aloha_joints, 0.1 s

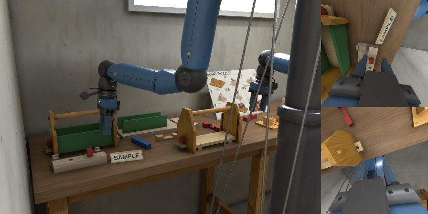R joints 2 -29 126 1 -90 5, 290 -217 158, 14 1 -99, -12 -99 -3, 46. L joints 36 1 97 -5 -94 -125, 371 452 129, 0 10 -99, -100 -3 0, 42. Torso joints 845. Base. Camera -584 664 457, 88 -41 -24, -42 -91 0
[0.632, 0.009, 1.693, -0.085, -1.640, -2.177, 0.45, 0.030, -0.502, 2.208, 0.018, -1.567, 0.090, 0.49, 0.845, 0.000, 0.000, 0.000]

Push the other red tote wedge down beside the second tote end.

[0.678, 0.063, 1.561, -0.146, -1.512, -2.214, 0.45, 0.048, -0.496, 2.200, 0.017, -1.562, 0.084, 0.49, 0.845, 0.000, 0.000, 0.000]
